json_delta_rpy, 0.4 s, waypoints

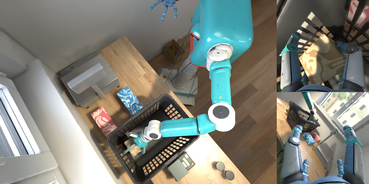R 343 12 369, 25 97 -7, 97 -25 1, 126, tips 0 -73 123, 72 0 123, 0 72 123, -72 0 123. L 404 751 158, 43 42 -80, 70 -71 0, 83, tips 0 47 123, 75 0 121, 0 -49 123, -75 0 121. Camera 382 718 1084, 4 -29 -96, -99 -14 0

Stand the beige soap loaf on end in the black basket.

{"right": {"position": {"x": 0.0, "y": -0.3, "z": 0.2}, "rotation": {"roll": 0.0, "pitch": -0.1, "yaw": 0.0}}, "left": {"position": {"x": 0.4, "y": 0.2, "z": 1.6}, "rotation": {"roll": 0.2, "pitch": 0.0, "yaw": 0.0}, "grip": 0.54, "thumb": {"thumb_x": 0.0, "thumb_y": -21.0, "thumb_z": -4.0}, "index": {"index_x": -0.3, "index_y": 0.0, "index_z": 0.1}, "middle": {"middle_x": 0.0, "middle_y": 37.9, "middle_z": -9.0}, "ring": {"ring_x": 0.3, "ring_y": 0.0, "ring_z": 0.1}}}
